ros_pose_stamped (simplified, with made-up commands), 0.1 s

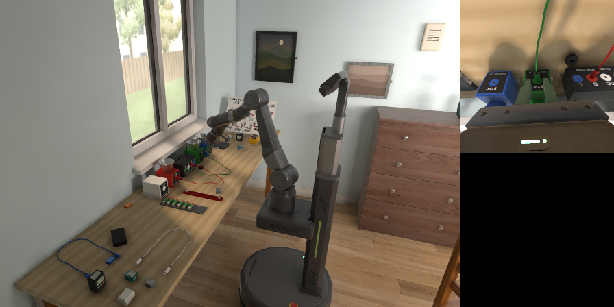R 608 -234 96, 43 -1 -90, -2 100 -2, 25. Base. Camera -174 1444 870, 32 -86 -40, -94 -35 1
pose: {position: {x: 0.6083, y: -0.2341, z: 0.0963}, orientation: {x: -0.014, y: 0.975, z: -0.007, w: 0.223}}
gripper: {position: 0.0246}
base: {forward: 0.0000, left: 0.0000, turn_left: 0.000}

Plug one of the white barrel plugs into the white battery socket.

pose: {position: {x: 0.5836, y: -0.2232, z: 0.1124}, orientation: {x: -0.083, y: 0.974, z: -0.031, w: 0.207}}
gripper: {position: 0.0295}
